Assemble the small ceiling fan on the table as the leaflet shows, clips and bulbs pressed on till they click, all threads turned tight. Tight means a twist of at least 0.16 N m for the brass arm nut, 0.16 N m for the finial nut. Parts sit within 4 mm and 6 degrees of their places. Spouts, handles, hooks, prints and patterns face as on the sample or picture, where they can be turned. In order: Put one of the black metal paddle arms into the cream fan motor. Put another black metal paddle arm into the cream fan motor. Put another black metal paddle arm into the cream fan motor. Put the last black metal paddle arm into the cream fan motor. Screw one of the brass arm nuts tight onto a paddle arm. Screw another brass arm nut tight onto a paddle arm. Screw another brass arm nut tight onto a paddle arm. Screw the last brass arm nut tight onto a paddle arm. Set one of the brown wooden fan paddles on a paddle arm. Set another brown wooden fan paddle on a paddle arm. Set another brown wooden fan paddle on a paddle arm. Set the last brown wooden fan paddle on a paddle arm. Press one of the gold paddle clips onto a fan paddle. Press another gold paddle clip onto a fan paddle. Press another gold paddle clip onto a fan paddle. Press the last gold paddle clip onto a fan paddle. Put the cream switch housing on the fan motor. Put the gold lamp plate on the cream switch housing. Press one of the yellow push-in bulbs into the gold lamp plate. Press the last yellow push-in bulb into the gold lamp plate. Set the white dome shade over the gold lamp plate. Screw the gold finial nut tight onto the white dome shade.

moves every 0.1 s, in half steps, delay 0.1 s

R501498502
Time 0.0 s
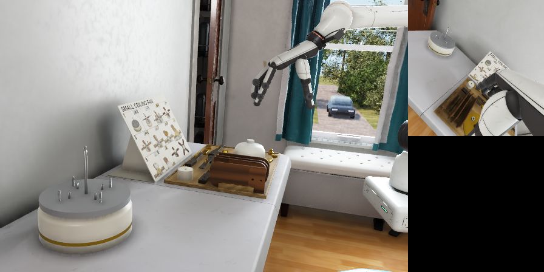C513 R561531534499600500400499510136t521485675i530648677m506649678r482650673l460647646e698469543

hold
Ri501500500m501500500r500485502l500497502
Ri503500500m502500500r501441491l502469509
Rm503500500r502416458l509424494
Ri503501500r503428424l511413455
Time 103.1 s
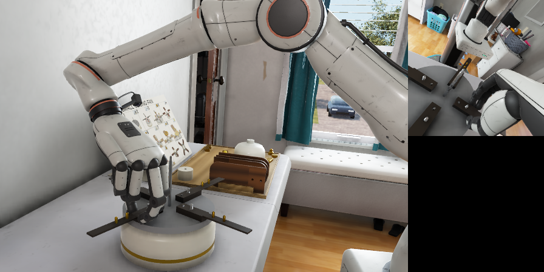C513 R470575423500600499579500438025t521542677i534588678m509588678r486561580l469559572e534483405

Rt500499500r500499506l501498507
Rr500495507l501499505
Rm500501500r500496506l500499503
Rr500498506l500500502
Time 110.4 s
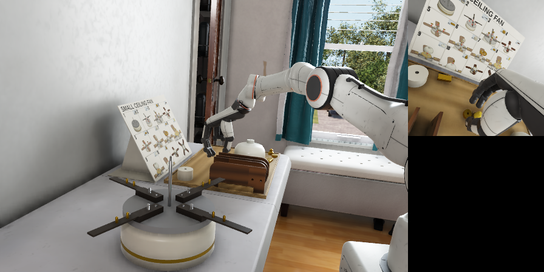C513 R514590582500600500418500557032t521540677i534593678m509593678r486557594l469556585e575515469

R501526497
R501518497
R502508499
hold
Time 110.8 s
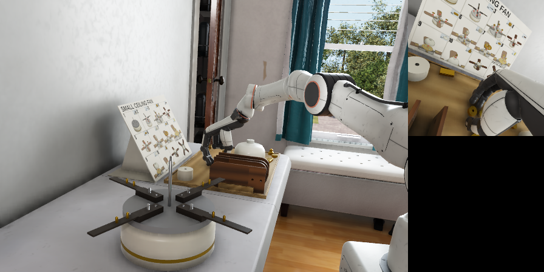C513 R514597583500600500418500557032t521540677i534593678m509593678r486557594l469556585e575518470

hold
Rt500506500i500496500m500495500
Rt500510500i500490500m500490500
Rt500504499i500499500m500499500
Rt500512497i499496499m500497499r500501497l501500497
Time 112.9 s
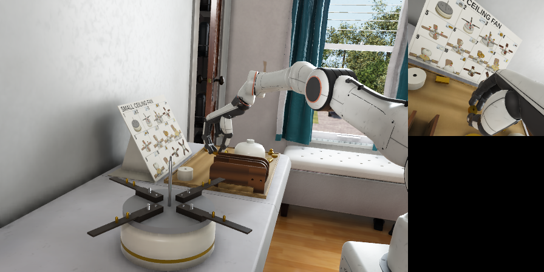C513 R514585583500600501418500557016t521549676i534586677m508585677r485560580l469559572e575515469

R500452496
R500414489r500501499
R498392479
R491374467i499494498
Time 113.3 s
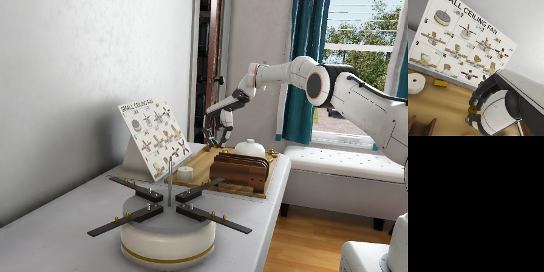C513 R514576582500600500418500557016t521549676i534586677m508585677r485561580l469559572e575511468

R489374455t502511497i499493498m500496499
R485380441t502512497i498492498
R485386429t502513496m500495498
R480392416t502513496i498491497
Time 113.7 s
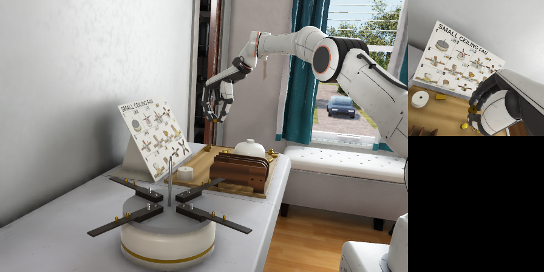C513 R512550573500600501418499558015t521549676i534586677m508585677r486561580l469559572e575495460

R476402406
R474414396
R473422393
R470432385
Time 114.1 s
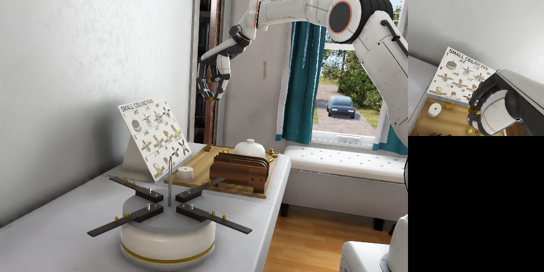C513 R506529554500600501418499558015t521550676i533586677m508585677r486561580l469559572e577474444

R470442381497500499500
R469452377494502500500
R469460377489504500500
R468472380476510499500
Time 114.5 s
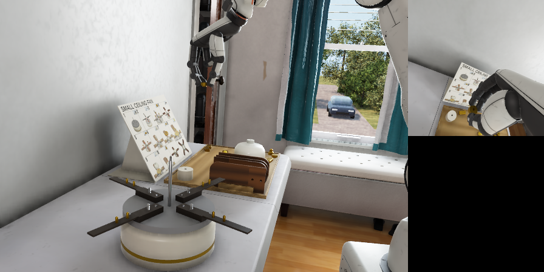C513 R499516529499600500419499559015t520550676i533586677m508585677r486561580l469559572e580461424

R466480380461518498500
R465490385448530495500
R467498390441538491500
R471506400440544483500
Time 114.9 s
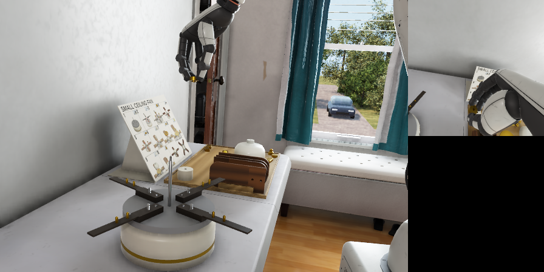C513 R492512502498597476428515568015t520550676i533586677m508585677r486561580l469559572e580457415

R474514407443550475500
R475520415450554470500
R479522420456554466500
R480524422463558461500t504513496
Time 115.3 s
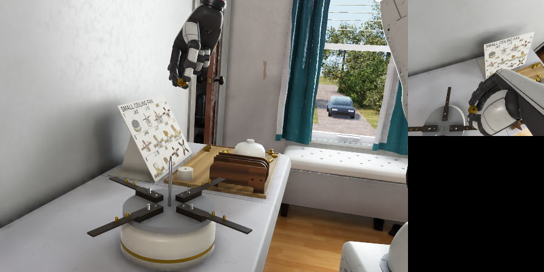C513 R486513481495581441460552575015t520550676i533586677m508585677r486561580l469559572e574460417

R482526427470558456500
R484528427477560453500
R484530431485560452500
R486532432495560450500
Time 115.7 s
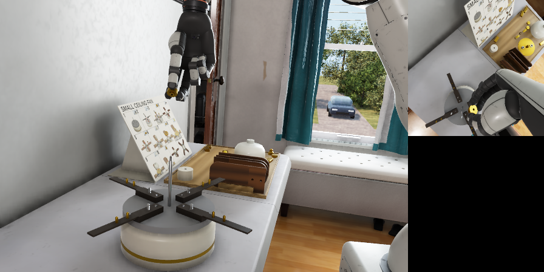C513 R481518464486568429514573567015t521550676i533586677m508585677r486561580l469559572e567462417

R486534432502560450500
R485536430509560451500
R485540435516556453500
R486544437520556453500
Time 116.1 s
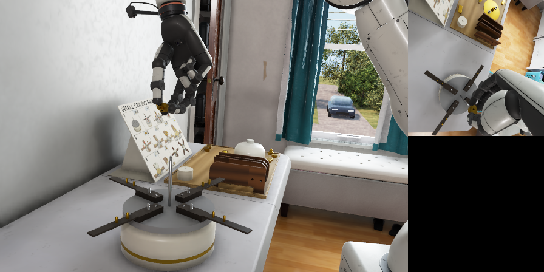C513 R477526450478576438565558548015t521550676i533586677m508585677r486561580l469559572e559465414

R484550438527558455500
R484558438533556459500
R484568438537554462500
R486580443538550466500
